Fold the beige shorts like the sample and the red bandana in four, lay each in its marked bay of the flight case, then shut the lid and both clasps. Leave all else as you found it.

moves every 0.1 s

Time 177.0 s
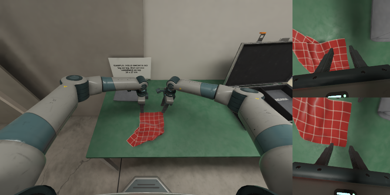C550 R532680377486599500500500600055e603591323 L492680378500600500500500600055e423584335 E500549

R498510500500500499503 L502511500499500500503
R497521500499500498500 L504522500498500500500
R497529501498500497504 L505530501497500500503
R498534502497500496500 L504535500
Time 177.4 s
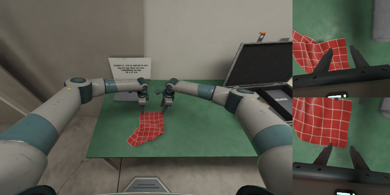C550 R531686378487599499500501600062e600593324 L493686378500600498500502600061e427587335 E500549

R498534501497500496500 L504534501498500500500
R498530500 L502531500498500500500
R499526499 L501526499e520515495
R499521499500500499500 L500521498
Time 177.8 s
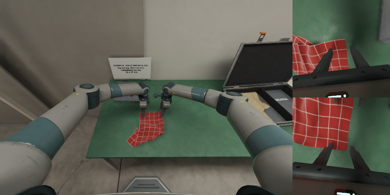C550 R531695378490599496501504600062e593598324 L494695378500600495500505600061e433594332 E500549

R500516499 L500515499
R500511499 L500511499
R500507499 L499507499
R499504499 L499504499
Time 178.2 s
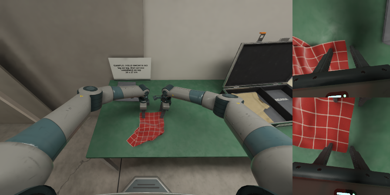C550 R531701378491599495500505600062e591601324 L494701378500600495500505600061e435596331 E500549

L499502499
hold
hold
hold
